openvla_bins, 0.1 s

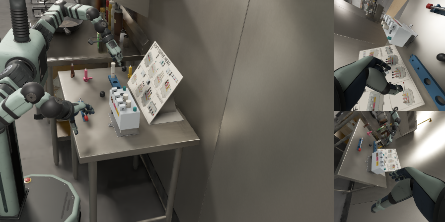R -313 40 1357, 22 69 69, 27 -72 64, 81, tips 13 -10 103, 18 89 104, 3 90 105, -11 90 102. L -267 -262 1972, 15 70 70, -59 -50 63, 34, tips 12 -8 105, 13 -71 105, 5 -37 62, -8 -34 55. Base. Camera 1954, 10 -82 -56

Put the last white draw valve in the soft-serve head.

128 128 128 128 128 128 255 128 128 128 128 128 128 128 128 128 128 128 128 123 122 146 128 128 128 107 128 128 128 128 128 128 128 128 128 128 128 128 128 128 128
